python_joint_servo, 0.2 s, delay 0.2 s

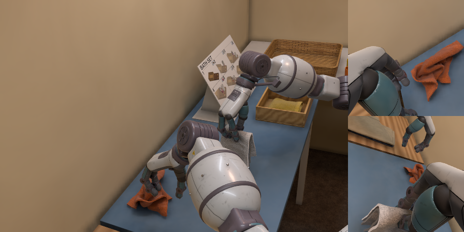R joints 54 36 -30 114 63 -83 -14, 643 -111 966, 0 1 -100, 51 86 1, 1, tips 20 39 154, 36 59 154, 6 63 154. L joints 72 45 -56 106 37 -77 51, 759 193 940, 0 0 -100, -100 0 0, 52, tips 21 -22 153, 30 -94 155, 6 -94 155. Torso joints 499. Camera 343 943 1693, 38 -77 -50, -91 -40 -8
right.servo_j([0.938, 0.624, -0.519, 1.986, 1.094, -1.448, -0.239])
right.gripper.move(0.001)
right.move_thumb(0.020, 0.039, 0.154)
right.move_index(0.036, 0.059, 0.154)
right.move_middle(0.006, 0.063, 0.154)
left.servo_j([1.248, 0.793, -0.984, 1.858, 0.646, -1.344, 0.899])
left.gripper.move(0.052)
left.move_thumb(0.021, -0.022, 0.153)
left.move_index(0.030, -0.094, 0.155)
left.move_middle(0.006, -0.094, 0.155)
torso.move(0.499)

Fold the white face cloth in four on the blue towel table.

right.servo_j([0.851, 0.690, -0.451, 2.086, 0.960, -1.440, 0.004])
right.gripper.move(0.000)
right.move_thumb(0.024, 0.066, 0.145)
right.move_index(0.029, 0.046, 0.148)
right.move_middle(0.006, 0.055, 0.151)
left.servo_j([1.248, 0.792, -0.984, 1.857, 0.645, -1.345, 0.899])
left.move_middle(0.006, -0.094, 0.154)
